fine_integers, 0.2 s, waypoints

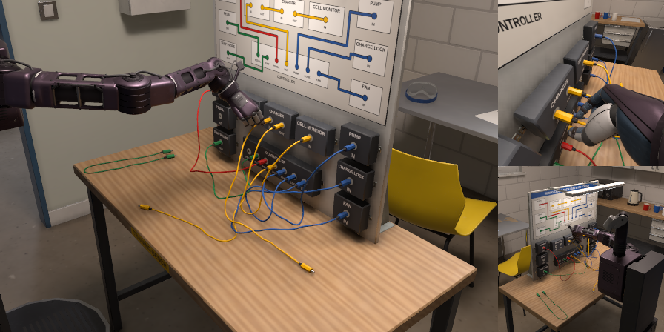R 698 -371 1048, 58 12 -81, -4 -98 -18, 8, tips 12 25 105, 13 55 105, 5 36 59, -9 34 53, -18 33 48. Base. Camera -135 -1416 1568, 54 71 -45, 80 -61 0
69760,-37084,104808,-28404,1324,-9008,801,1239,2480,10454,1332,5451,10544,511,3632,5931,-859,3404,5267,-1768,3310,4839,0,0,0

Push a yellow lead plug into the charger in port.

65516,-37259,105712,-27507,1689,-8824,1674,1293,1930,10458,1275,6095,10465,511,3632,6131,-862,3388,5524,-1723,3334,4940,0,0,0
